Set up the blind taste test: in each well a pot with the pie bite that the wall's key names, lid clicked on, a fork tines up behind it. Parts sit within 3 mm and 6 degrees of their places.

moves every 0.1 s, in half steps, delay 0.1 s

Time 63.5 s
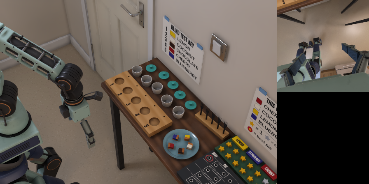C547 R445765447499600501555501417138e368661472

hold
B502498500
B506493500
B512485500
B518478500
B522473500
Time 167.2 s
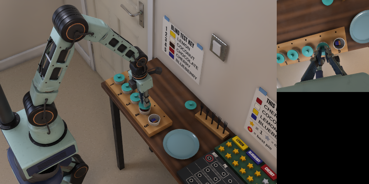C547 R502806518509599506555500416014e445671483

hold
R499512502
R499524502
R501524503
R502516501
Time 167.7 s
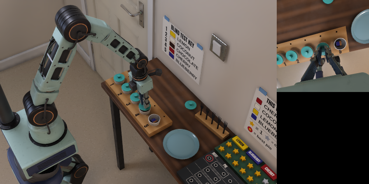C547 R502810518509599506555500416014e448673484

R500514500
R500518500
R500522500
R500530500
R498530499
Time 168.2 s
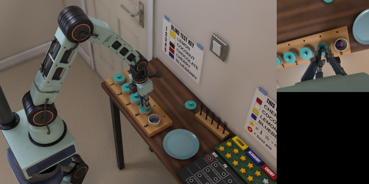C547 R502812518509599506555500416015e449674485

R498526499
R498514499
R498502499
R498500499
hold
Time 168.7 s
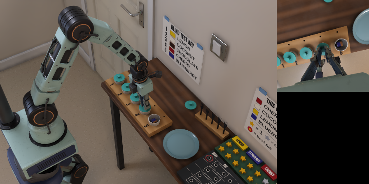C547 R502812518509599506555500416014e449673485

R500500500
hold
R500500500500500500510
hold
hold
hold
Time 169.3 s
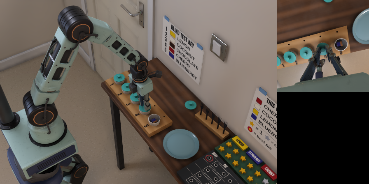C547 R502811518509599506555500416024e449673485

R500498500
R500478500
R506458502
R535454509
R567466514
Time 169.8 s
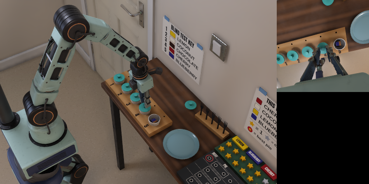C547 R505804519509599506555500416025e446671483

R590488521500500500500
R601504522501500498500
R602518523
R601524522503500497500
R599530522
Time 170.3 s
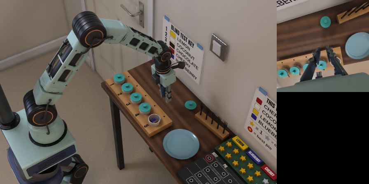C547 R531806524509599506555500416025e462683487

R598534523501500496500
R592540521
R580540519501500496500
R561534514
R539526510
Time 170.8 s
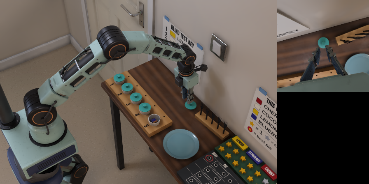C547 R554815530510599507555500416025e478701492

R518514504
hold
hold
R500500500
hold
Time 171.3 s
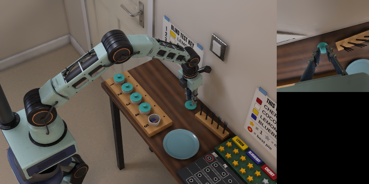C547 R556817530511599507555500416025e479703492

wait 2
R499510502
R501518503
R501524503
R502522501501500498500
R500518500
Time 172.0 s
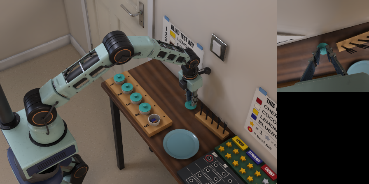C547 R556821531511599508555500416025e480706493

R500512500
hold
hold
hold
R500500500500502500488
hold
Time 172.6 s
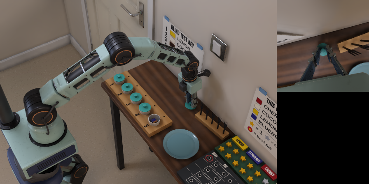C547 R556823531512599508555500416025e481706493

R500500500500500500500
hold
R499490497500500500496
R497470497
R483450489
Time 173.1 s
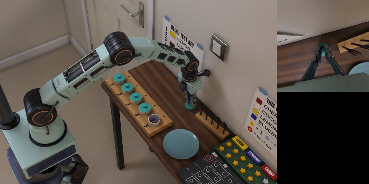C547 R556822530512599508554500416014e480704493

R462440475
R444442462
R429456455
R423470450
R419478449
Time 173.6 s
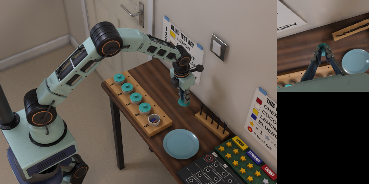C547 R542808522513599508554500416014e466686485

R419486449
R418492446
R421496447
R426500451
R440504461
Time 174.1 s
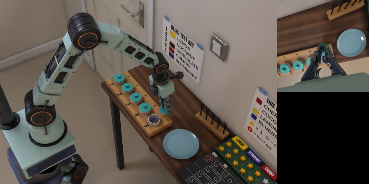C547 R521805507513599508554500416014e452673477

R457506471
R477506483
hold
R498500499
hold
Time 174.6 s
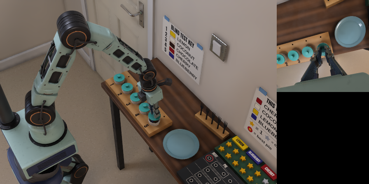C547 R512806502512599508554500416014e448671475

hold
hold
R499514502500498500500
R499524502
R499524502
R500516500
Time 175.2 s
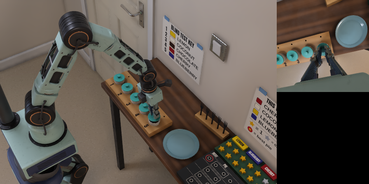C547 R512809502512599508555500416014e451673476

R498516499
R500518500
R500522500
R500530500
R498530499
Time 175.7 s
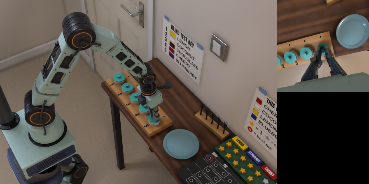C547 R512812502513599508555500416014e453674476

R498526499
R498514499
R498502499
R498500499
hold
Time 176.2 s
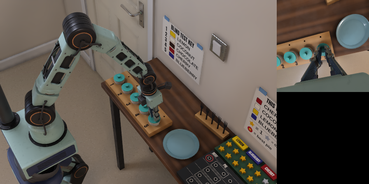C547 R512812502512599508555500416014e452674476

R500500500
hold
R500500500500500500510
R500500500500500500507
hold
hold
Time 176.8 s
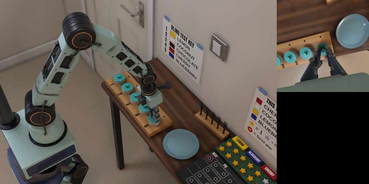C547 R512811502512599508555500416021e452674476

R500498500
R500480500
R504458501
R524446505501498498500
R548446509503498497500
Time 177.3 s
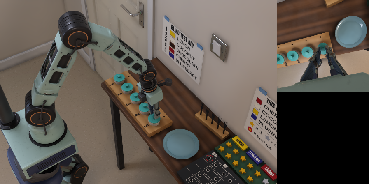C547 R514804503513599508555500417022e448671475

R574460514507496494500
R592474517507494492500
R598486517507494492500
R600490518508494490500e554532488
R599496520507492488500e554536488
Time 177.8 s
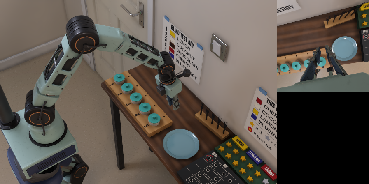C547 R538797507518597515559501420022e458677473

R600500518507494488500
R594502518506494489500
R586504517506494489500
R564506513505496491500
R541506509504498495500
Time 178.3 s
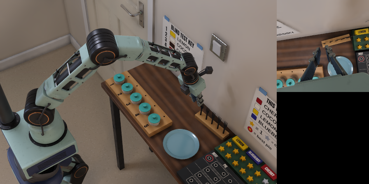C547 R561798511525595521564500423022e471688472

R520504503
hold
hold
R500500500501500498500
hold
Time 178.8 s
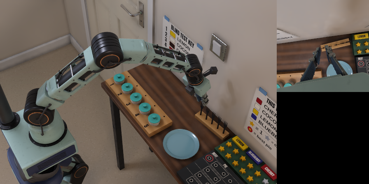C547 R564798512526594522564500423022e473689471

hold
hold
R501510503
R502520505500502500500
R501528503
R500530500
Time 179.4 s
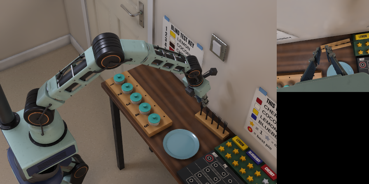C547 R564802512526594522564500423022e474691472

R500532500
R500528500
R500522500
R500512500
hold
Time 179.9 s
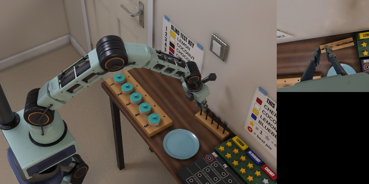C547 R564808512526594522564500423022e477694472

hold
R500500500
hold
R500500500500500500491
hold
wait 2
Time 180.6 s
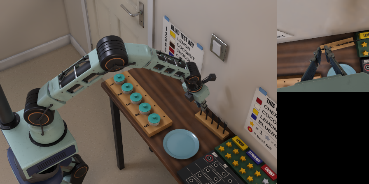C547 R564808512526594522564500423016e477694472

R500496500
R500478500500500500495
R499458502
R494442504
R483440511
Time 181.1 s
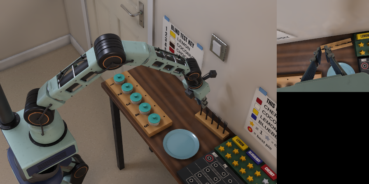C547 R564801513527594522564500423015e473690472

R459454530500502500500
R433472548
R421488558500502500500
R418494559499504502500
R416500559499504502500
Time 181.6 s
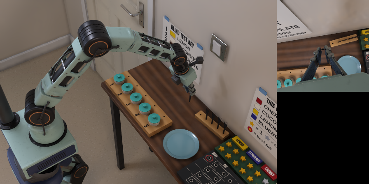C547 R547793525527594521562500421015e461680478

R416502559
R418504559500502500500
R418504559500504500500
R418504561501504503500
R418506559501504503500
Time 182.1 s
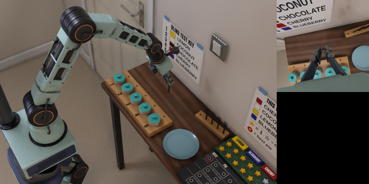C547 R524794541528594520559500419015e448674487

R418508559
R418506561500502500500
R418508559500504500500
R419508558
R416510559499504502500
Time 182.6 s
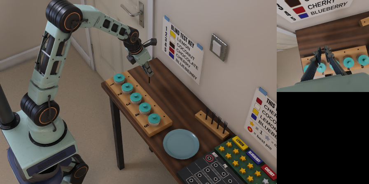C547 R502796557529594520557500418015e436671496

R416510559
R422510556500502500500
R430510551502502501500
R448508536
R466504524
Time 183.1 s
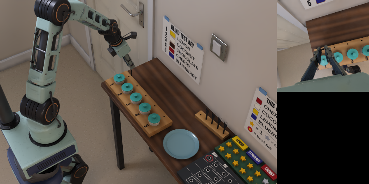C547 R483798571529594519554500416015e427672504

R483502513
hold
R500500500500502500500
hold
hold
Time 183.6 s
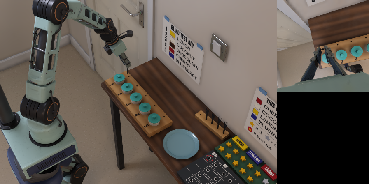C547 R481799572529594519554500416015e426672505

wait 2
R500502500
R499506497499500497500
R498510495
R498510495499500497500
R503510499
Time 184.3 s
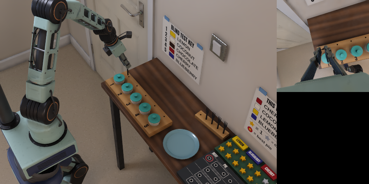C547 R481800572530594518554499416015e425673507

R506512502
R506512502
R504510501
R502508501
R500508500
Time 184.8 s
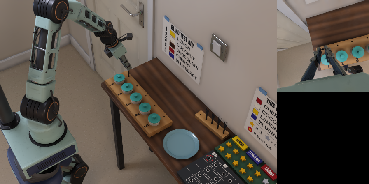C547 R482803572531594518554498416015e426674509

R498510499
R498508499
R500504500
hold
hold
R500500500500500500510
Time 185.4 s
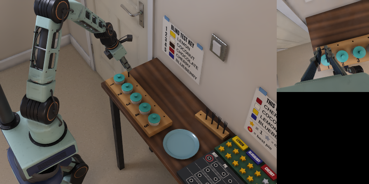C547 R481805572531593518554498416015e426675510

R500500500500500500505
hold
hold
R500498500
R500478500
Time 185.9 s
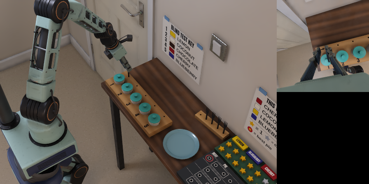C547 R481805572531593518554498416021e426675510

R500454500
R503436497
R509430493
R535446475
R567468452500498500500
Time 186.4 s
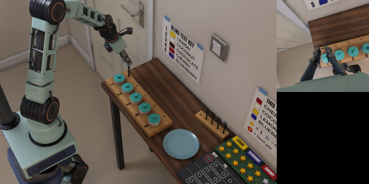C547 R483790571531593518554499416021e424669500

R586488436499496502500
R589496433499496502500
R588500434500496500500
R587506436
R588508434500496500500
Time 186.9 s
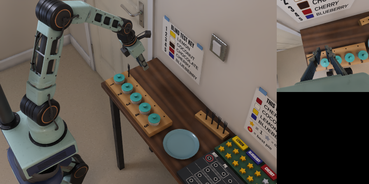C547 R506788554529594519557499418021e435669492

R588508434
R589510433498496499500
R588510434
R587512436500498500500
R588512434500496500500
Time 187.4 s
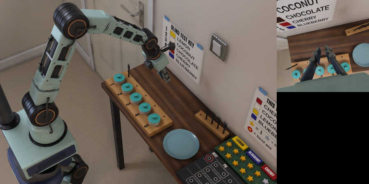C547 R530791536528594520559499419021e450674486

R588514434
R586514434501496498500
R586516434
R586516436500498500500
R582518439500498500500
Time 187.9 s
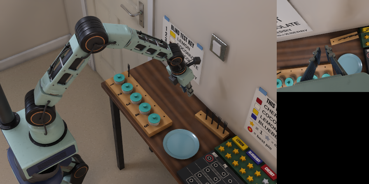C547 R553795518527594521562500421021e466683477

R579520442500496500500
R562516455
R539512470
R518504485
R506500496
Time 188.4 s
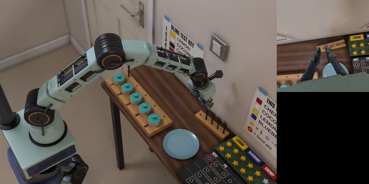C547 R569799506526594522564501423021e475692472

hold
hold
hold
R500508500
R497516501
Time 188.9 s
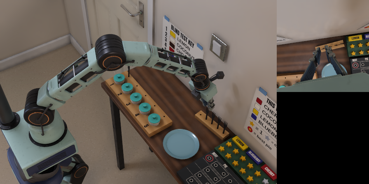C547 R570799506526594522564500423021e475692472

R497526501500498500500
R500530500
R501530498
R500528500
R499520502
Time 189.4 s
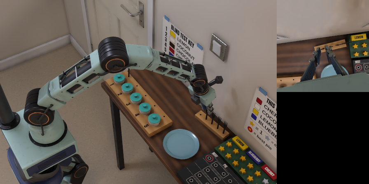C547 R569807506526594522564500423021e478695472

R500512500
R500504500
hold
hold
R500500500500500500492
hold
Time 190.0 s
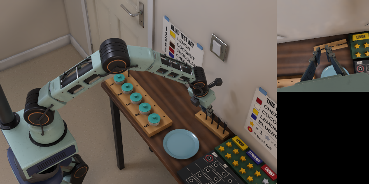C547 R569809506526594522564500423021e478696472

hold
hold
R500488500
R500466500500500500495
R497446501
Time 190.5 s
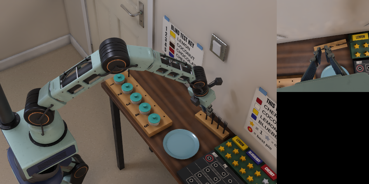C547 R569805506526594522564500423016e477695472

R492436505
R472444519500502500500
R441464538500504500500
R419484551500504500500
R414494554500504500500
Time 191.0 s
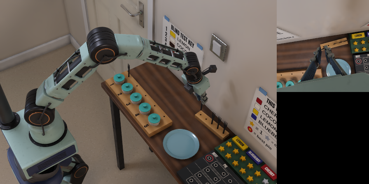C547 R558793513527594521562500422015e466683475

R416500554
R413502555499502502500
R413504555499504502500
R413504555499504502500
R415506556501504503500
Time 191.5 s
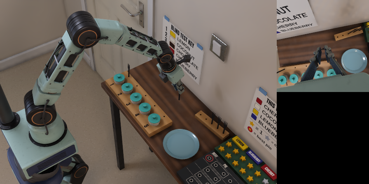C547 R535794528528594520560499420015e452675483

R413508555501504503500
R416508554500504500500
R416508554500504500500
R413510555
R413512555499504502500
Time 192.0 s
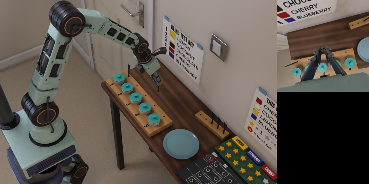C547 R511796543529594519557500418015e439671491

R419510553
R422510550500504500500
R436510540
R453508529
R472504517501500503500
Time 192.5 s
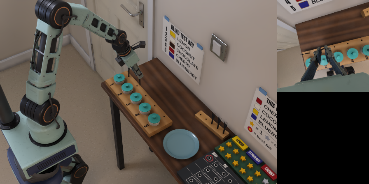C547 R493799555530594518554499416015e429670498

hold
hold
hold
hold
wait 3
R498504499
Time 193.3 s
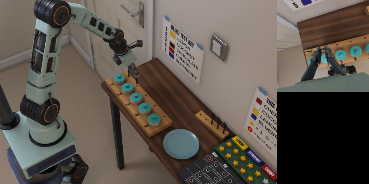C547 R492799556529594519554500416015e429670498

R496508499
R496510500
R497510501
R500510500
R504510501
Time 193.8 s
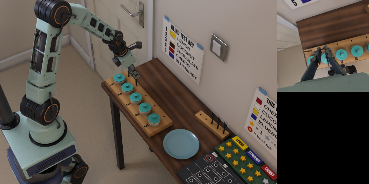C547 R491801556529594519554500416015e429671499

R506510502
R505510504
R502510501
R498508499
R498508499
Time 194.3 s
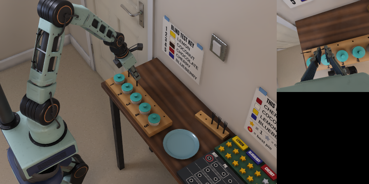C547 R492804556529594519554500416015e431672501

R500508500
hold
hold
hold
R500500500500500500510
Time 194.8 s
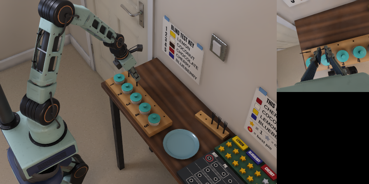C547 R492805556529594519554500416015e431672502

R500500500500500500505
hold
hold
R500492500
R500472500
